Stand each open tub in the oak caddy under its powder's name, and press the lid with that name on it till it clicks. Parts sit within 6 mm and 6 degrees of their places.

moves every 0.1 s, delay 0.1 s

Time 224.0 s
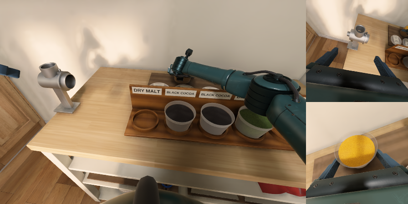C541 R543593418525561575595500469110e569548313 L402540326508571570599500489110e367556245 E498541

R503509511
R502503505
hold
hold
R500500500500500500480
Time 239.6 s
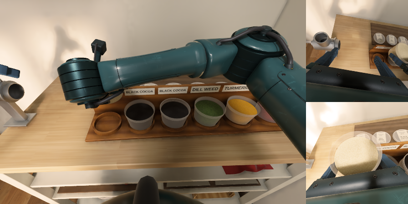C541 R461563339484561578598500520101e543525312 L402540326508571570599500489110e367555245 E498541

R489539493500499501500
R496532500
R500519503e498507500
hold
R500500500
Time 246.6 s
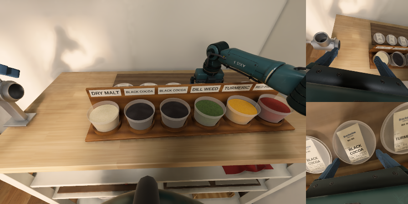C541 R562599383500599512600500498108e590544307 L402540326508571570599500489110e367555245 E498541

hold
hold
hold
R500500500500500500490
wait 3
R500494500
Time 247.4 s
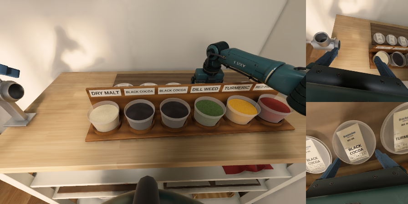C541 R562599383500599512600500498105e590544307 L402540326508571570599500489110e367555245 E498541

R500484500
R500471501
R500460501
R497453498501501500500
R492451493502501499500
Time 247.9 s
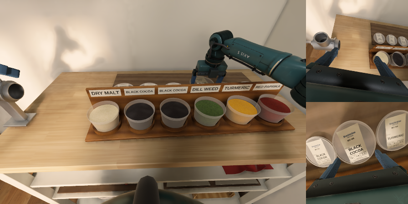C541 R562587383500599512600500498105e590538307 L402540326508571570599500489110e367555245 E498541

R486456484504501499500
R480466475506501500500
R475478467507501500500
R471488463508501500500
R470495462508502500500e514494490
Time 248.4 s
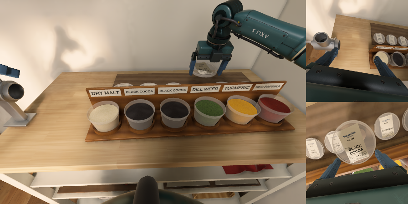C541 R553566373501598522600499496105e597530303 L402540326508571570599500489110e367555245 E498541

R470498461508502500500e508495494
R469500460508502500500e504498497
R469501461509502500500
R470501461509501499500
R470501461508501499500
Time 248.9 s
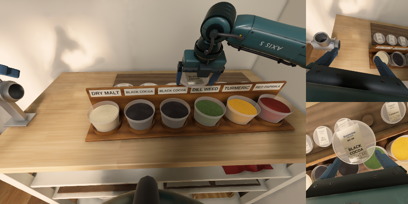C541 R536565351503592538600500492105e601528300 L402540326508571570599500489110e367556245 E498541

R470506462508502500500
R472514464508502500500
R478522473506501500500
R488526489503500500500
R495523499501500500500
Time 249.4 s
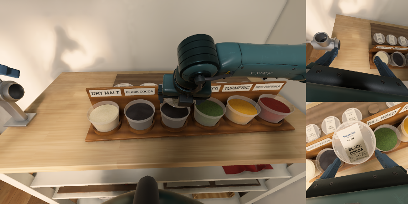C541 R521570332506585552599500489105e592528305 L402540326508571570599500489110e367555245 E498541

R499513501
hold
hold
hold
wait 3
R500502500497500500500
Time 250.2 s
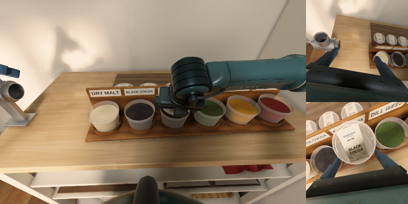C541 R520577332506585552599500489105e591532306 L402540326508571570599500489110e367555245 E498541

R499504500494500501500
R499506499491500501500
R500507499490500501500e502500499
R500507499489500501500
R500506499490500501500
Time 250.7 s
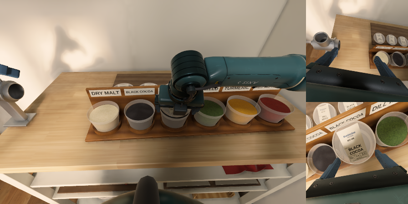C541 R520579332505591542599500489105e592532306 L402540326508571570599500489110e367555245 E498541

R500505499491500501500
R500505500492500501500
R500505500494500500500
R500505500495500500500
R500506500
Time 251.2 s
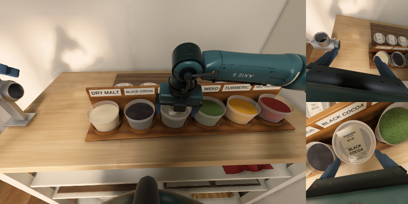C541 R520582332503596526599500489105e592534306 L402540326508571570599500489110e367555245 E498541

R500506500
R500505501
R500502502
R500502504
R500501504499500500500
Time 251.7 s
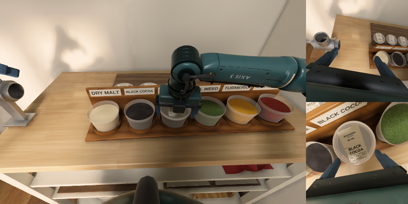C541 R520584332503597524599500489105e591535307 L402540326508571570599500489110e367555245 E498541

R500501502495500500500
R500500501493500501500
R500500501494500501500
R500501500496499501500
hold
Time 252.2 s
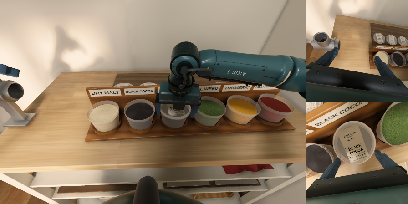C541 R520584333502599516599499489105e591536307 L402540326508571570599500489110e367555245 E498541

R499501500499500500500
hold
hold
R500500501499500500510
hold
